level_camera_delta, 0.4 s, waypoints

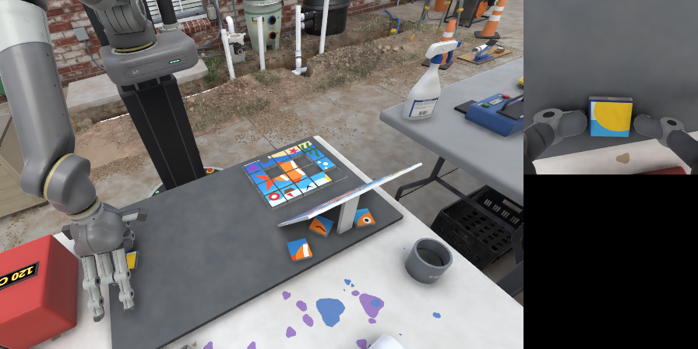R -376 564 322, 1 100 -4, 22 -4 -98, 49, tips 0 -37 159, 30 125 157, 0 35 161, -30 125 157. Base. Camera 590, -6 69 73, 100 8 0

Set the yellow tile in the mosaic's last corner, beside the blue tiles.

R500500500500500500494t500505499i500500500m500495499r500500500
